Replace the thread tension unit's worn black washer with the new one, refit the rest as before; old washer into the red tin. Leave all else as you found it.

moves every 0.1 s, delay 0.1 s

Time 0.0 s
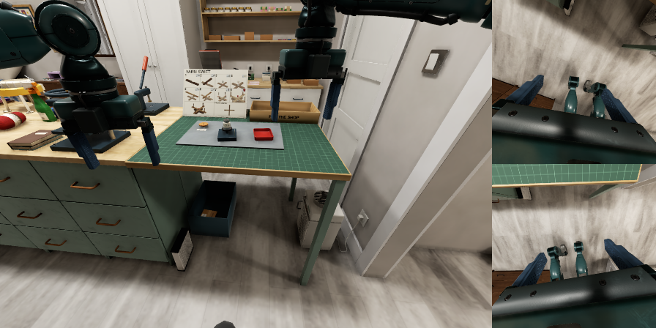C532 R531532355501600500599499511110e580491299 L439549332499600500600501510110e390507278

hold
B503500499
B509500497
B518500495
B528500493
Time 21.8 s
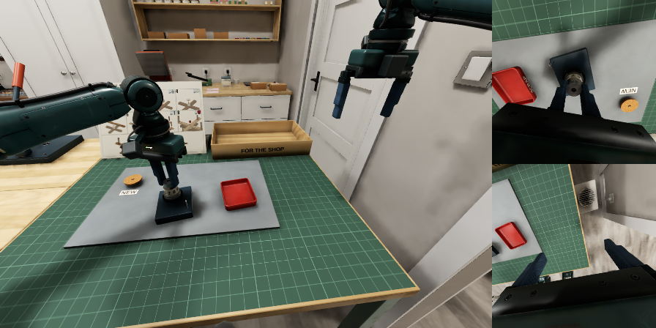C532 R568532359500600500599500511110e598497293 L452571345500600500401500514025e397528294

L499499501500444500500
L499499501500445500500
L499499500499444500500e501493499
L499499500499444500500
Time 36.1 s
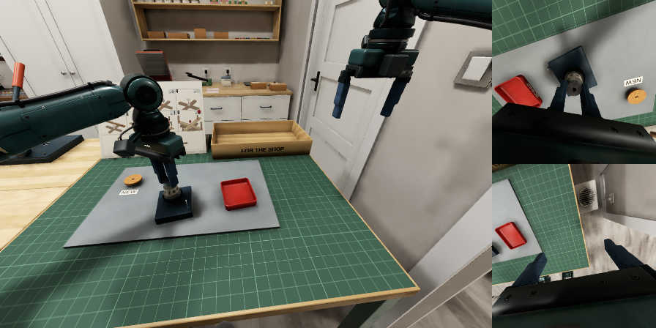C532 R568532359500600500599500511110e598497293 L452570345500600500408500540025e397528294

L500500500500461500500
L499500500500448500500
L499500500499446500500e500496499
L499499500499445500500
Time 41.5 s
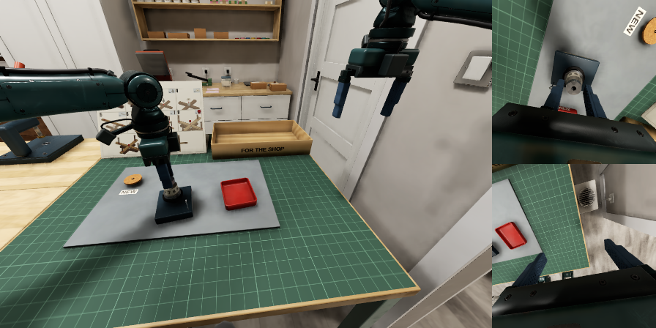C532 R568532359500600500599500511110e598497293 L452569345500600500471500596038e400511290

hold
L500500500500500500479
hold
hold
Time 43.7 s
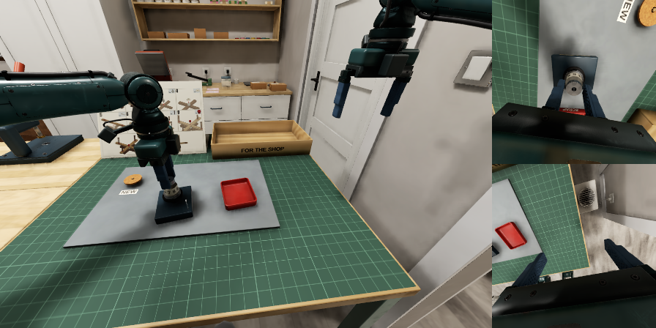C532 R568532359500600500599500511110e598497293 L451570345500600500501500600035e400513291

L500501500500554500500
L500500500500555500500
L500501500500555500500e499506502
L500501500500555500500
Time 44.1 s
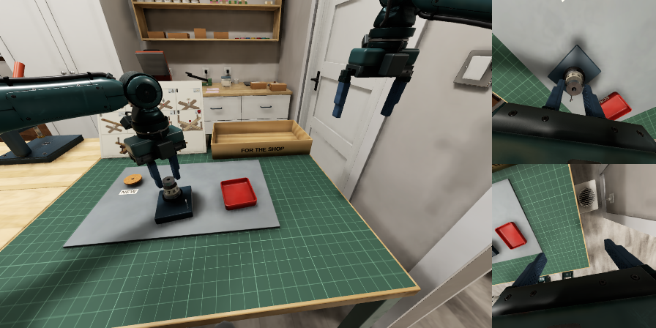C532 R568531359500600500599500511110e598497293 L451570345500600500575500567035e399516292

L500500500501555500500
L499501500500554500500e499507502
L499501500500555500500
L500500500500555500500
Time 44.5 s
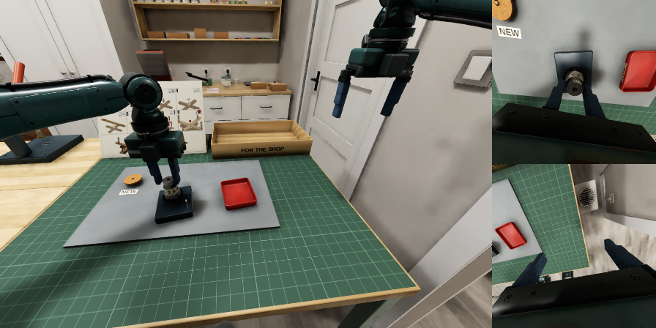C532 R568531359500600500599500511110e598497293 L451570345500600500600500500035e398519292

L500500500500556500500e500503501
L500501500501555500500
L500500500501546500500
L500500500500524500500
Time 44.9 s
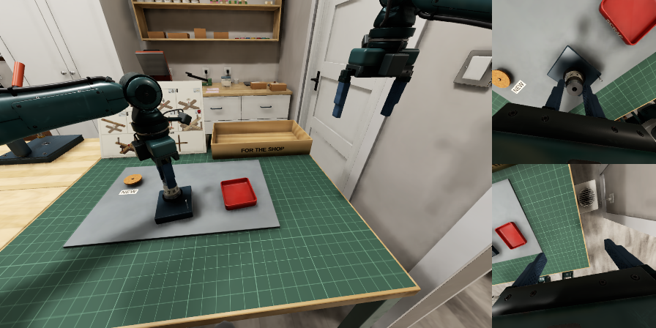C532 R568531359500600500599500511110e598497293 L451570345500600500559500419035e397522293

hold
hold
L500500500500500500482
hold
hold
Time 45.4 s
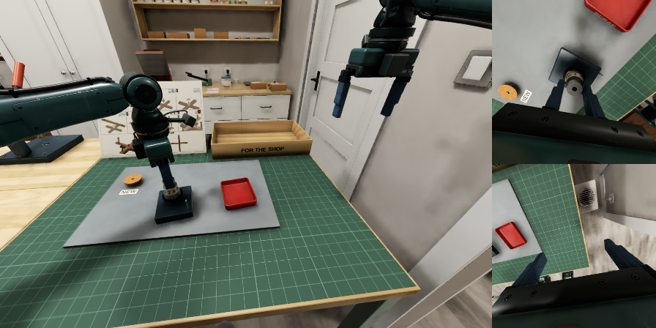C532 R568531359500600500599500511110e598497293 L451570345500600500548500412034e397523293

hold
L499500501500491500500
L499500501500470500500e501494499
L499500501500452500500
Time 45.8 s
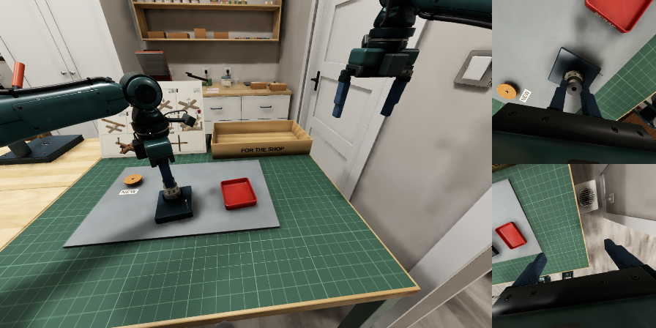C532 R568531359500600500599500511110e598497293 L451570345500600500553500415026e397523293

L500500501500445500500
L499499501500443501500
L499499501500444500500e502490498
L499499501500444500500
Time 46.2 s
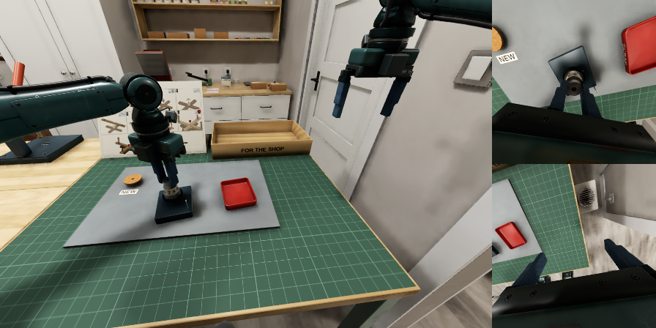C532 R568531359500600500599500511110e598497293 L452570345500600500597500475027e398520293

L499499500500443500500
L499499500500444500500
L499499500500445500500e502491498
L499499500500444500500
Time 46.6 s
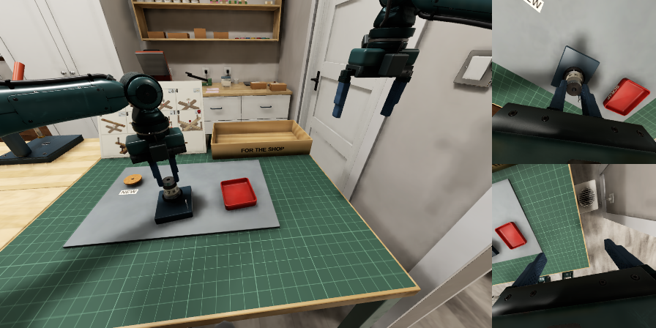C532 R568532359500600500599500511110e598497293 L451570345500600500583500555027e398517292

L500498500500443500500
L500498500500444499500e503491498
L501498500500445499500
L501498500500452500500
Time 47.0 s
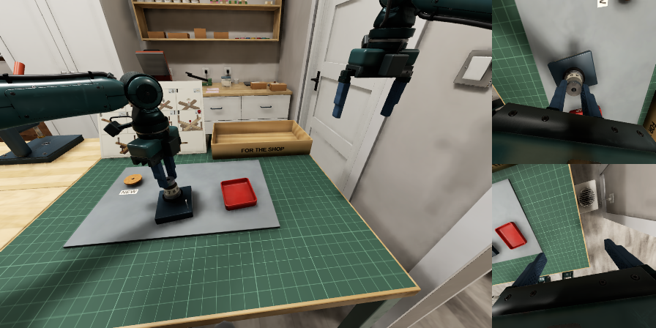C532 R568532359500600500599500511110e598497293 L451570345500600500515500599028e399514291

L501499501500473500500
L500499501
hold
hold
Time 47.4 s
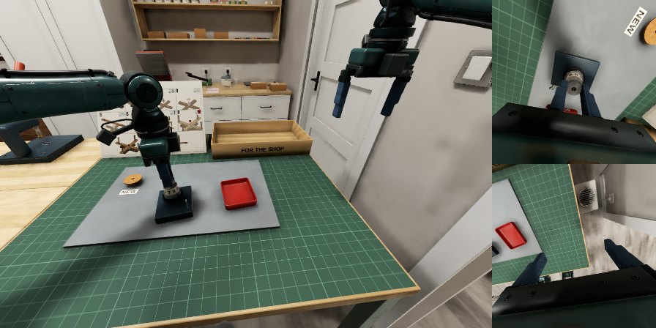C532 R568531359500600500599500511110e598497293 L451570345500600500471500596025e400512291

L500497501
L500493501
L500487501
L499480501
L494474502501501500500e501488495
L485481506
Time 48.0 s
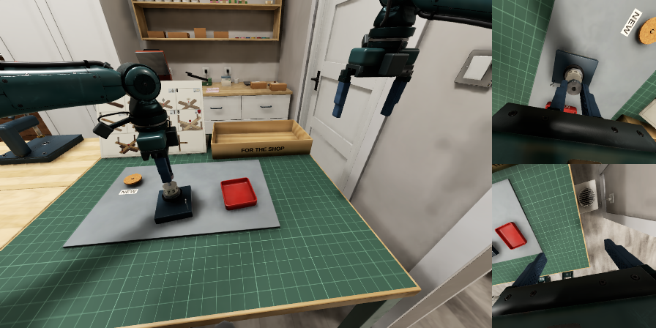C533 R568531359500600500599500511110e598496293 L451566345500600500471500596025e400510290

L472489512499502500500
L461499517500503500500
L456508519500503501500
L457516518500503501500
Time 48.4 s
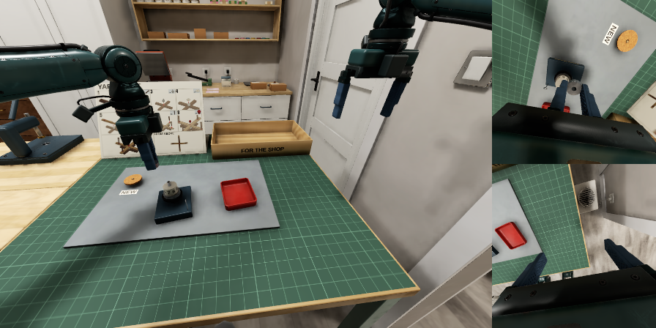C532 R568532359500600500599500511110e598497293 L440560350500600500473500596025e398511288

L468529513e492514500
L480541508500501500500e493516501
L491546504e494518502
L497544501
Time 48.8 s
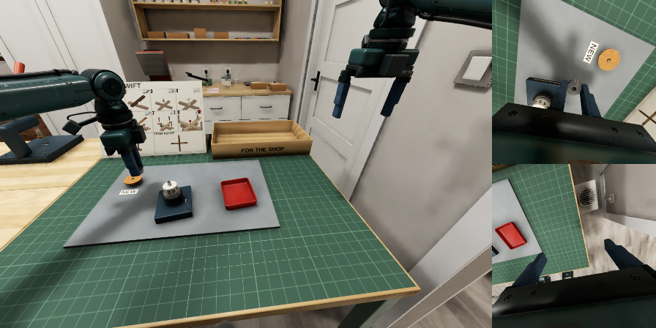C532 R568532359500600500599500511110e598497293 L426572356500600500476500597025e394517288

L500534500
L500524500
L500515500
L500509499500500500513
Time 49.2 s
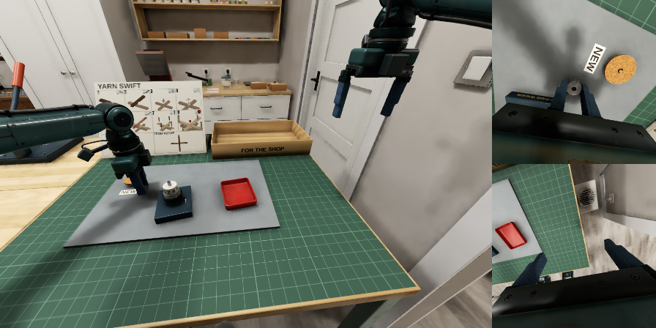C532 R568532359500600500599500511110e598497293 L425587357500600500477500597025e393524290

L501504500
hold
hold
hold
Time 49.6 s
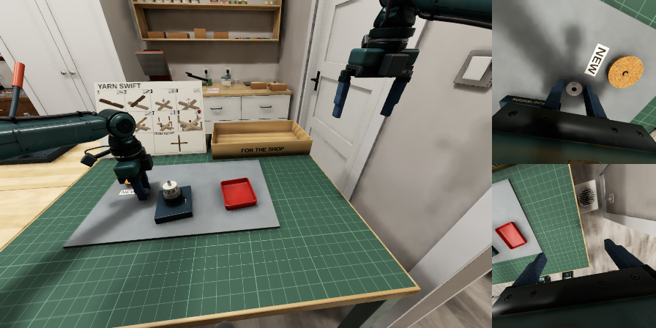C532 R568532359500600500599500511110e598497293 L425590357500600500477500597038e393525290

hold
L500494500
L500485500500500500520
L500472500
L502461499e503482496
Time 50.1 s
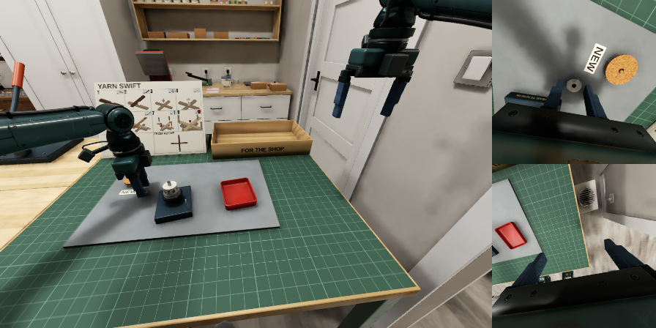C532 R568532359500600500599500511110e598497293 L425585357500600500477500597038e393524290

L509455496500501500500e506478497
L518456492e507479497
L531467487500502500500e508483499
L541482483500503500500e510487502
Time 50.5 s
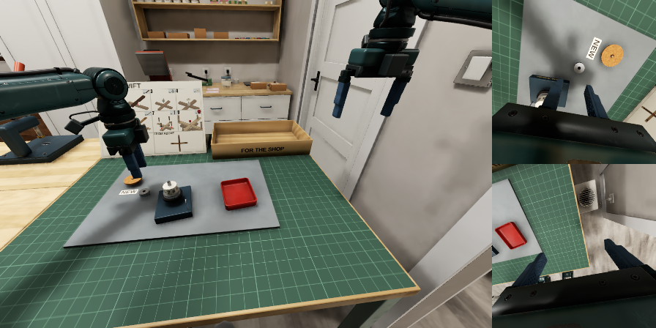C532 R568532359500600500599500511110e598497293 L431567354500600500478500597046e395515288

L543493482500503500500e510490503
L540499483500503500500
L529501487
L517501492
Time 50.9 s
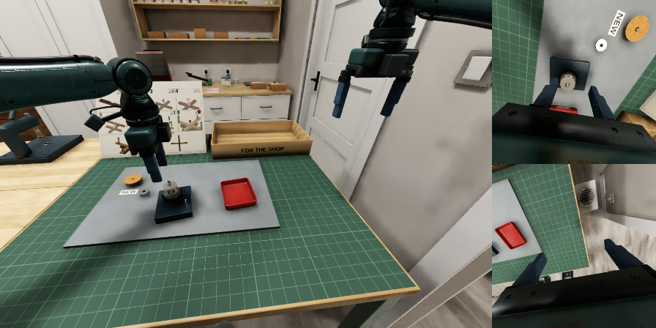C532 R568532359500600500599500511110e598497293 L448564346500600500482499598058e399511289

L508501497
hold
L500500500
hold
L499501500500501500495
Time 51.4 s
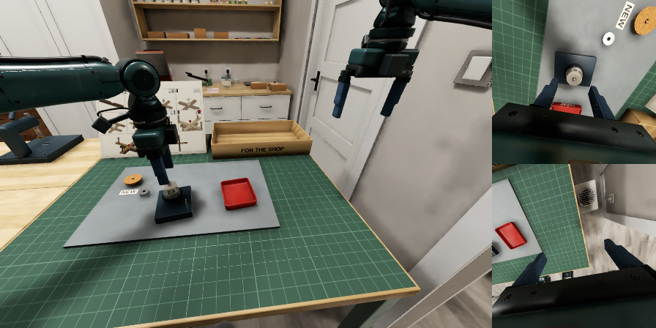C532 R568532359500600500599500511110e598497293 L452564345500600500482500598058e400510290

L499504500
L500510500
L500518500
L500524500
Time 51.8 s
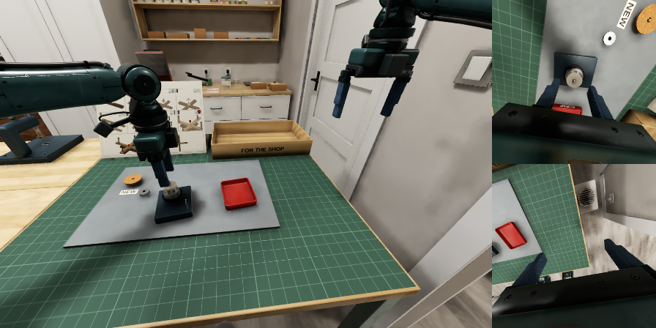C532 R568532359500600500599500511110e598497293 L452567345500600500483500599053e400511290

L500524500
L500521500
L500516501e501503502
L500511500
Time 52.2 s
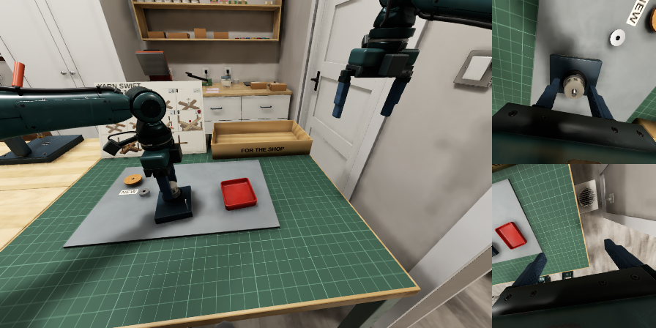C532 R568532359500600500599500511110e598497293 L451577345500600500483500599053e399516292

hold
hold
L500500500500500500478
hold
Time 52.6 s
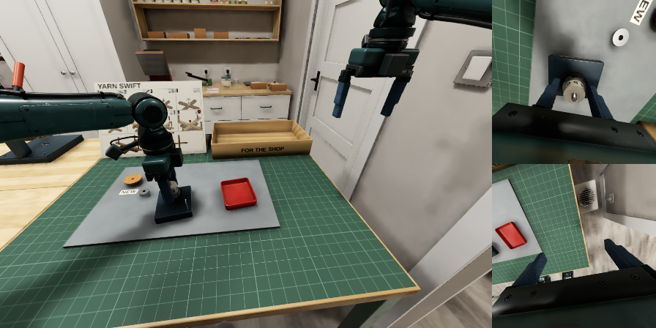C532 R568531359500600500599500511110e598497293 L451579345500600500483500599053e399516292

hold
hold
hold
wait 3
L500497500
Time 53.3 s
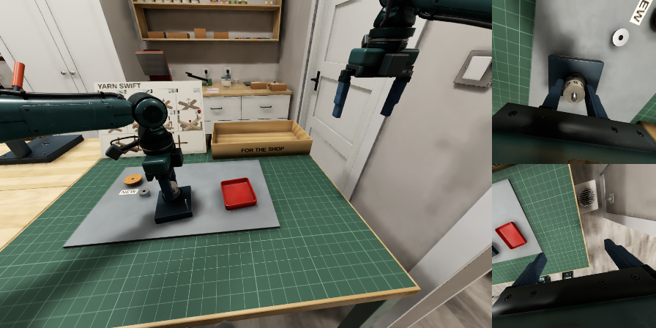C532 R568531359500600500599500511110e598497293 L451579345500600500483500599041e399516292

L500494500
L500488500
L500483500
L500480500
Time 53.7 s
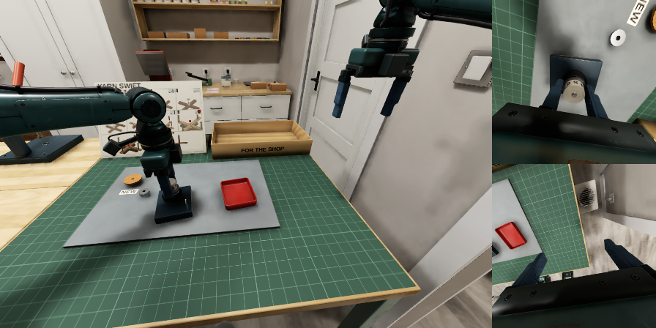C532 R568531359500600500599500511110e598497293 L451575345500600500483500599041e399515291

L500480500
L500481500
L499480500
L495479499
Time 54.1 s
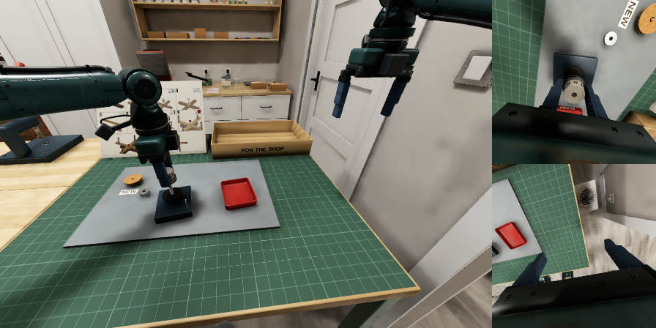C532 R568531359500600500599500511110e598497293 L451567345500600500483500599041e400512290

L489481498
L477487495
L467496493e480500483
L459502491e476503479
